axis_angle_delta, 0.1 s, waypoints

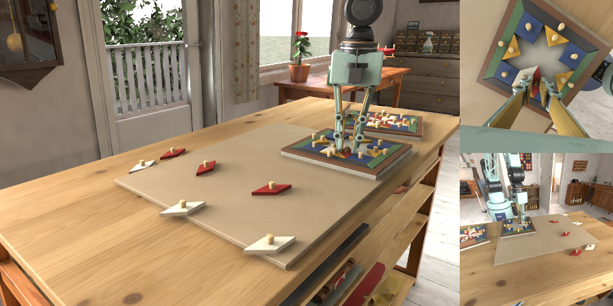R 523 235 885, 0 0 -100, -93 -38 0, 21. Camera 152 1123 1198, 63 -70 -35, -75 -67 -2

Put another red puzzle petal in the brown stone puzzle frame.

position: 0.2 0.2 1.8; rotation: 0.32 0.34 -0.88 0.5; gripper: 5.6
